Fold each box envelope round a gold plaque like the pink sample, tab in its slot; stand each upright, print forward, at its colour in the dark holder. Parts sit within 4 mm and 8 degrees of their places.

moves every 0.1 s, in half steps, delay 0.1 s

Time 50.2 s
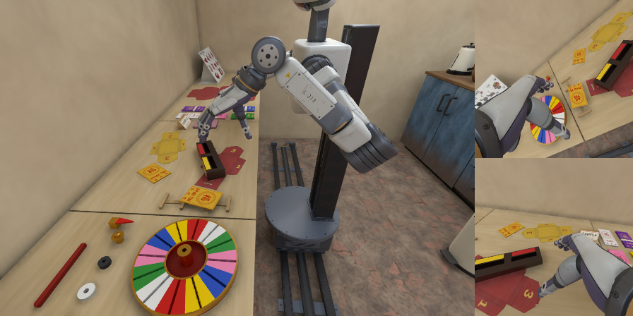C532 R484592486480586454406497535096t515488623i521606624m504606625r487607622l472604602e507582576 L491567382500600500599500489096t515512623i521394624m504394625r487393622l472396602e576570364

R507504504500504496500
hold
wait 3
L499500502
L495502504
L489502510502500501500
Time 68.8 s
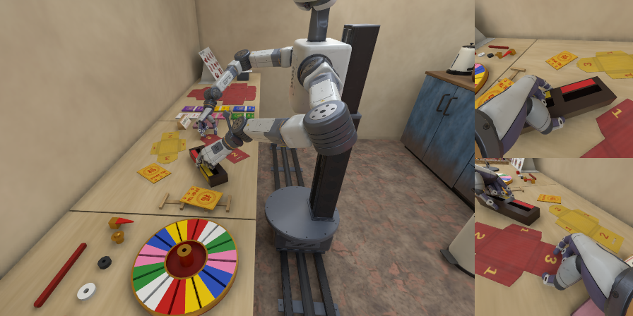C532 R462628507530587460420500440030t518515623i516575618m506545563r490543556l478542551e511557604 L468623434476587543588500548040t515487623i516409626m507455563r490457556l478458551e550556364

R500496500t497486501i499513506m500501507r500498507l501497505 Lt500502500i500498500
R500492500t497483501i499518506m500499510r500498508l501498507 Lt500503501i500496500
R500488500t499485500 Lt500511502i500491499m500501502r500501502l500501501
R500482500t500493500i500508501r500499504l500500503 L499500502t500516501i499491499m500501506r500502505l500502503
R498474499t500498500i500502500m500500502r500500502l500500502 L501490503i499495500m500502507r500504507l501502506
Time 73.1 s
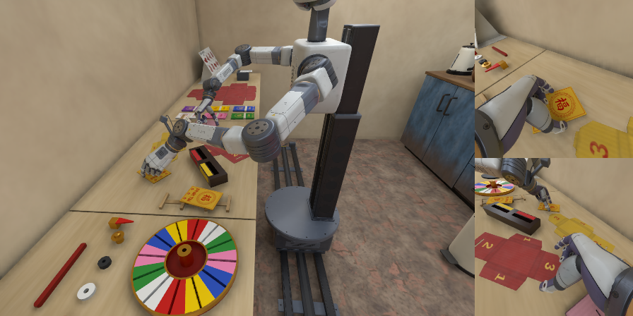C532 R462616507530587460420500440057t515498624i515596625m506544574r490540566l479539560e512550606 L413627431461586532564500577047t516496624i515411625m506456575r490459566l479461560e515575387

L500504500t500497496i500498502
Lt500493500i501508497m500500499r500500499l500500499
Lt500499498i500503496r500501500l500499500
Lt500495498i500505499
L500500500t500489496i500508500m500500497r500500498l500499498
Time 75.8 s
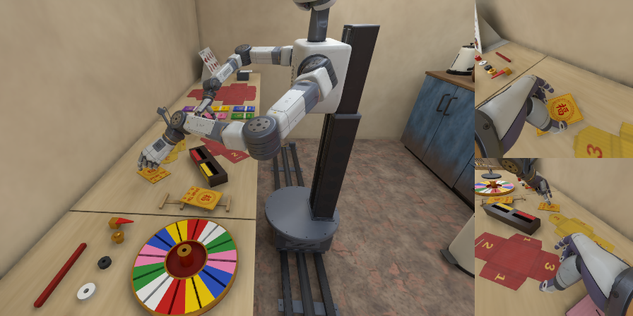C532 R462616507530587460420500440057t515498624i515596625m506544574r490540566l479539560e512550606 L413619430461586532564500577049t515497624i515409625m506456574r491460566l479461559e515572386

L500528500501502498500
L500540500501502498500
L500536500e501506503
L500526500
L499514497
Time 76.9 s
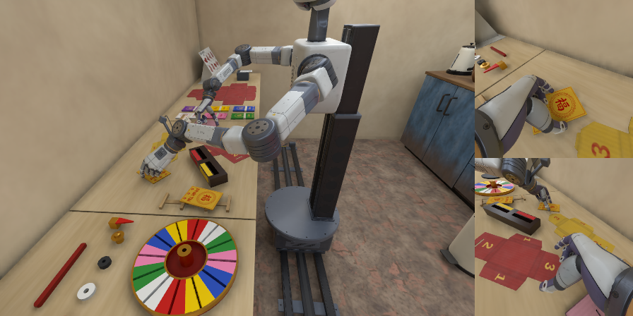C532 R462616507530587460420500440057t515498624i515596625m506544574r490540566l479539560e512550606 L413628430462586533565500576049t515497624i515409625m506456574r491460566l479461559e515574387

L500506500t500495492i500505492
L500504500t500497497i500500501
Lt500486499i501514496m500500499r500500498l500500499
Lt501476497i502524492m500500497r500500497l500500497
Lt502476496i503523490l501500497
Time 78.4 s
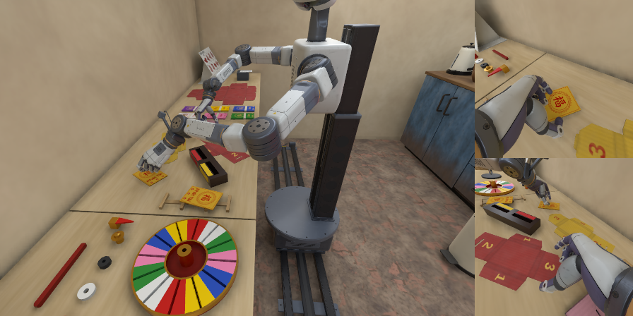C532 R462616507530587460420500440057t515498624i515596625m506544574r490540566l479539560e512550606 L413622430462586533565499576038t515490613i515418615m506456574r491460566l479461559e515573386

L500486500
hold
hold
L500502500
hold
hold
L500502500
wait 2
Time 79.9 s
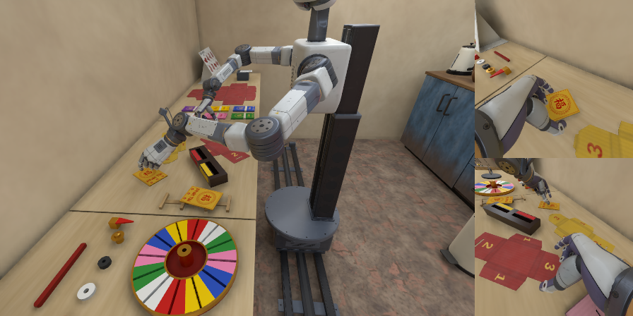C532 R462616507530587460420500440057t515498624i515596625m506544574r490540566l479539560e512550606 L414619430457583535564501576047t515496624i515411625m506456574r491460566l479461559e518572383

L502500501502500504500t502502501
L500500500t501502500
Lt498501500
Lt498500500
hold
hold
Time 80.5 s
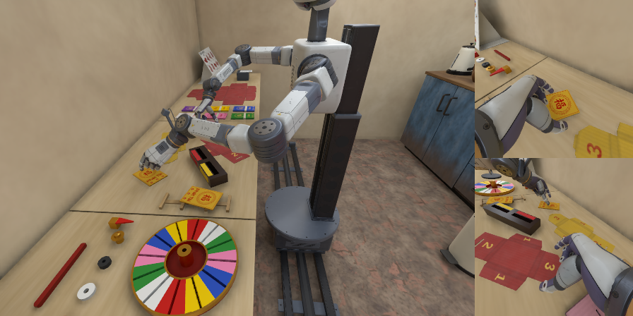C532 R462616507530587460420500440057t515498624i515596625m506544574r490540566l479539560e512550606 L414619430455582536564501577049t515497624i515409625m506456574r491460566l479461559e519573383

hold
L500498500
hold
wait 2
L486512489494500491500t500502500i500498500
L473524479491500485500
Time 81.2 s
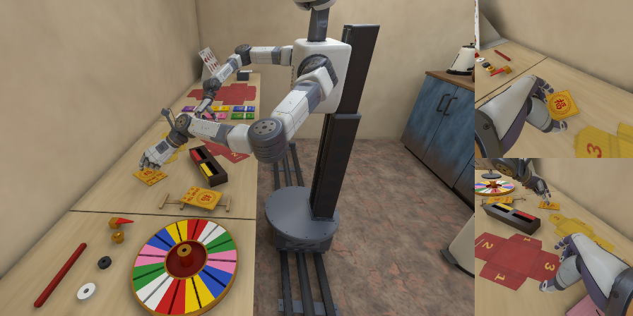C532 R462616507530587460420500440057t515498624i515596625m506544574r490540566l479539560e512550606 L414619430456582536564501577049t515497624i515409625m506456574r491460566l479461559e519573383

L475530484492500486500e476498520
L490530494e488502511
L500526500e497506505
L503520499
L500516500
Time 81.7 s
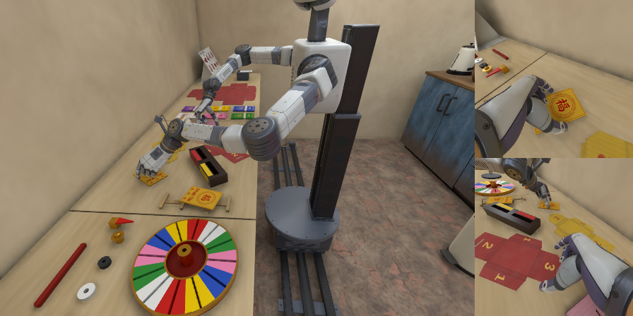C532 R462616507530587460420500440057t515498624i515596625m506544574r490540566l479539560e512550606 L411626427462587532564499577052t515499624i515408625m506456574r491460566l479461559e515573386

L499512502
L500508500
hold
hold
Li500501500
hold
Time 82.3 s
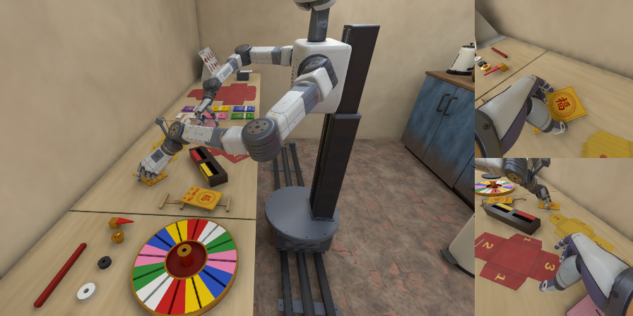C532 R462616507530587460420500440057t515498624i515596625m506544574r490540566l479539560e512550606 L411628427462587532564500577052t515499624i515407625m506456574r491460566l479461559e515574387

L500502500
L500506500
hold
Li500501501
L499506502500500500500i500502501
hold
Lt500499500i500502500
Lt500492501i500508501m500500499
Lm500500498r499499499l500499499
Lm500500497r499499498l500499498
hold
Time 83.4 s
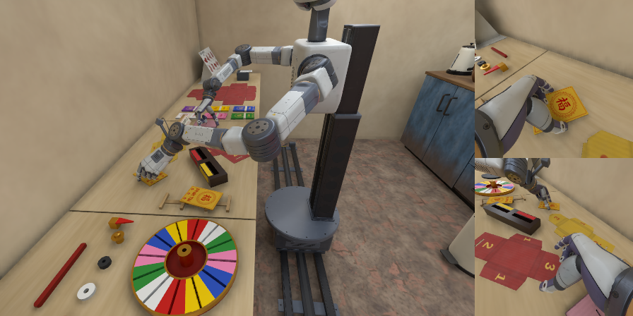C532 R462616507530587460420500440057t515498624i515596625m506544574r490540566l479539560e512550606 L411628427462587532564500577051t516498625i515408626m506456572r490459564l479460558e515574387

hold
Lr500500499
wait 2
L499504502
L499502502
L499500502
L500496500
L498494499
L500486500m500500499
L499478502t499496500i500504500
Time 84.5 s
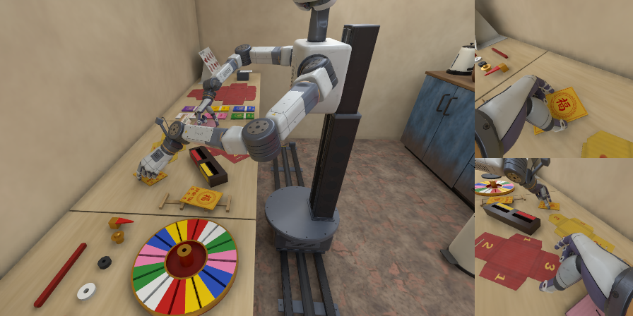C532 R462616507530587460420500440057t515498624i515596625m506544574r490540566l479539560e512550606 L411627427462587532564500577045t516494625i515412626m506456571r490459563l478460557e515574387

L499462502t500495500i500504500r500500499l500500499
L500454500t500494499i500505499m500500499
L498466499t500504496i500499493m500500504r500500503l500501502
L500486500t500503492i500498492
Lt500504492i500497492r500500503
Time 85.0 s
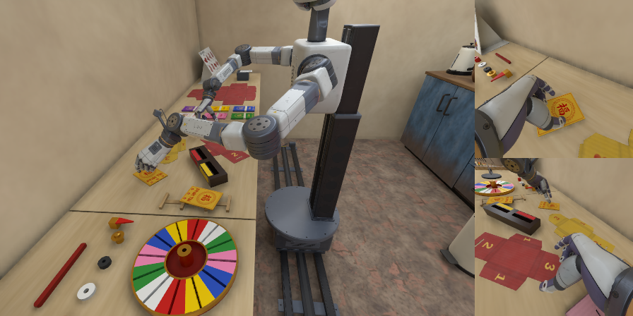C532 R462616507530587460420500440057t515498624i515596625m506544574r490540566l479539560e512550606 L411619427462587532564500577035t515487624i515419625m506456571r490460563l478460557e515571386

Lt500500493i500500493l501500501
Lt500494498i500505499m500500499
Lt500498497i500501498m501500500
Lt497499498m501500500
Lt500502497m500500501
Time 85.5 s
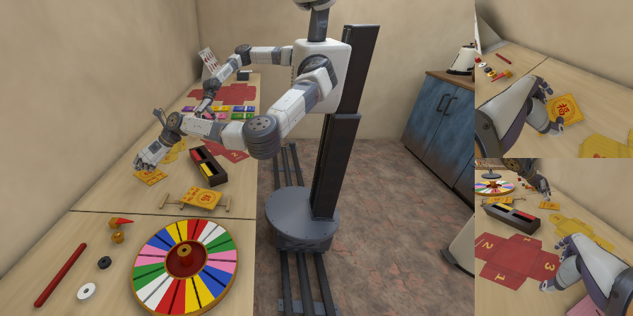C532 R462616507530587460420500440057t515498624i515596625m506544574r490540566l479539560e512550606 L411619427462587532564500577035t516488615i516419616m506456574r490460566l479461559e515571385

Lm499500500
hold
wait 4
L500512500t500504508i499492510
L499522502t499507511i500494510
L499530502t500505510
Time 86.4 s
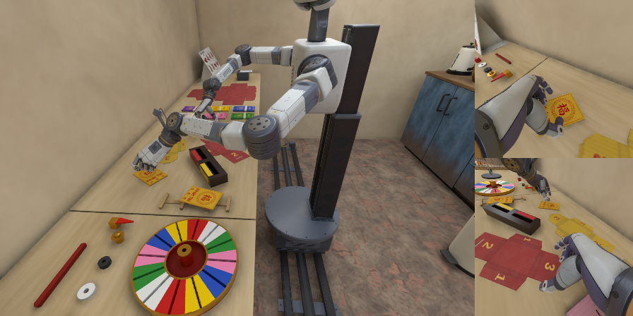C532 R462616507530587460420500440057t515498624i515596625m506544574r490540566l479539560e512550606 L411620427462587532564500577039t516490615i515415618m506456574r490460566l479461559e515572386

L500530500t500503504i500499502
L501526498t502501501
L501522498t502502500
L500516500t500502500
L500512500
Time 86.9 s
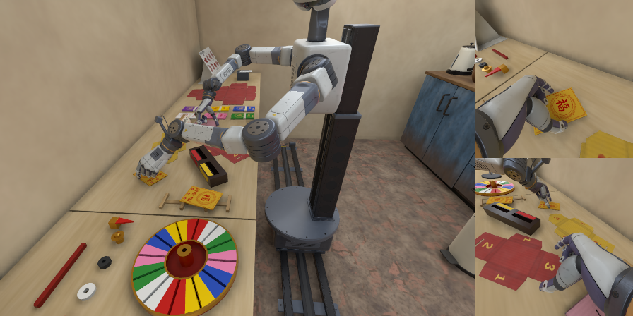C532 R462616507530587460420500440057t515498624i515596625m506544574r490540566l479539560e512550606 L411627427462587532564500577049t517497624i515409625m506456574r490460566l479461559e515575387

Lt498500500
hold
hold
L500504500t500496496i500506493
L500506500t500495495
L500506500t500499500i500506492
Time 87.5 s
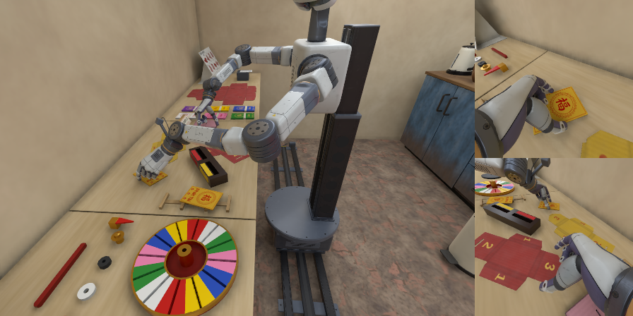C532 R462616507530587460420500440057t515498624i515596625m506544574r490540566l479539560e512550606 L411628427462587532564500577046t516496623i515413622m506456574r490460566l479461559e515575387

L499506502t500494502i501505501
Lt500478501i502520501m501500497r500500498l500500498
Lt501462495i503531497r500500497
L498508499t503459488i504533489m500500497l501500497
Lt502473490i503521491m500500497r500500497l501499497
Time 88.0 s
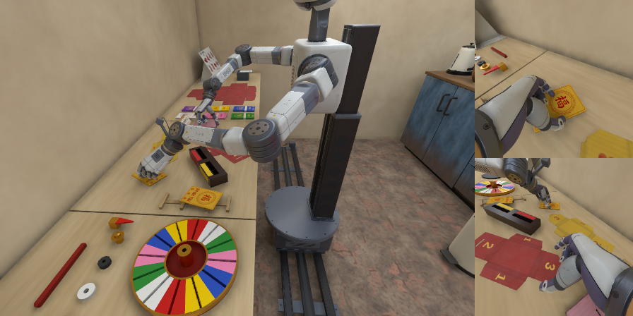C532 R462616507530587460420500440057t515498624i515596625m506544574r490540566l479539560e512550606 L411628427462587533564500577020t517479623i517431620m506456572r490460564l479461558e515575387

Lt498526499i498480498m500500502r500500502l500500502
Lt497532498i496473502r500500502
Lt496528499i496473502m500500504
Lt497512496i498487500r500500502
Lt497503498
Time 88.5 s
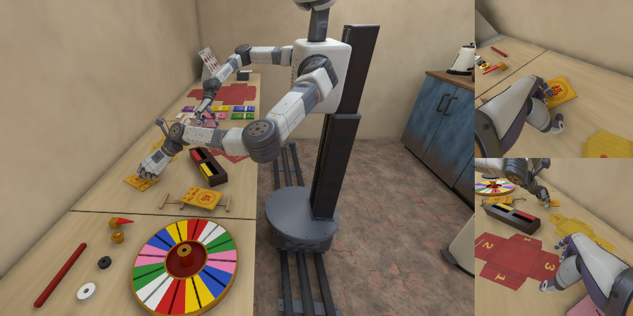C532 R462616507530587460420500440057t515498624i515596625m506544574r490540566l479539560e512550606 L411629427462587532564500577034t515487615i515420615m506456574r490460565l479461559e515575387

Lr500500501
hold
Lt502500500
hold
hold
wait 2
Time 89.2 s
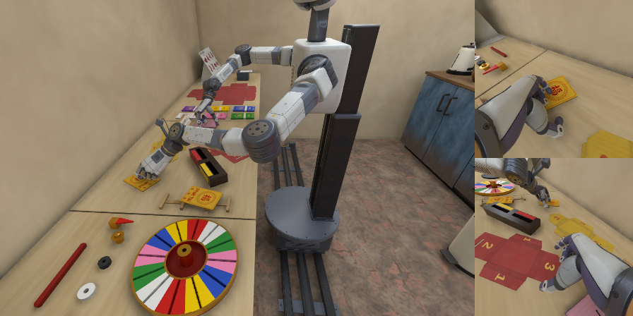C532 R462616507530587460420500440057t515498624i515596625m506544574r490540566l479539560e512550606 L411629427462587532564500577037t515489614i515417614m506456574r490460566l479461559e515575387

hold
L500486500t500504507i500493511
L498472496500498500500t499506510i500494511
L489470484500494500500t500506509
L479480470500490500500t501503504i500500502
L474492462500488500500t502501501
L473500464500488500500t502501501i500499500
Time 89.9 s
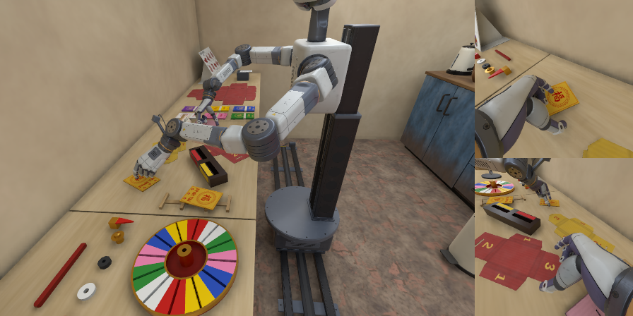C532 R462616507530587460420500440057t515498624i515596625m506544574r490540566l479539560e512550606 L408624423460587530560500580047t516495624i515410625m506456574r490460566l479461559e514574388

L483512478500492500500t500501500
L494520491t498501500
L501522498
L500516500
L500510500
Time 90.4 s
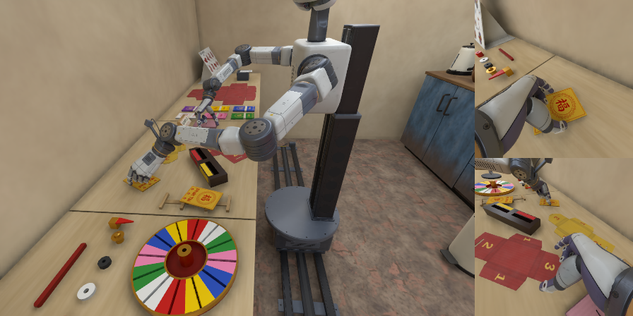C532 R462616507530587460420500440057t515498624i515596625m506544574r490540566l479539560e512550606 L405627419459587529557500582048t515496624i515410625m506456574r490460566l479461559e513576389

L500504500
hold
hold
L500506500t500497496i500506493
L500508500t500495493
L500510500t500495493i500505493
